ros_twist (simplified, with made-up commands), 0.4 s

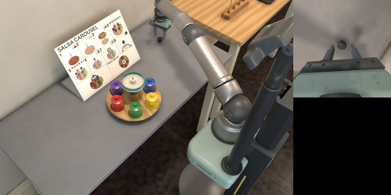R 701 -282 46, 0 0 -100, 99 16 0, 50. Base. Camera -180 816 1203, 42 -47 -78, -74 -67 0

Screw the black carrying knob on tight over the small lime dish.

twist: {linear: {x: 0.001, y: 0.000, z: -0.051}, angular: {x: 0.00, y: 0.00, z: 0.00}}
gripper: {position: 0.050}
cmd_vel: {linear: {x: 0.000, y: 0.000}, angular: {z: 0.000}}
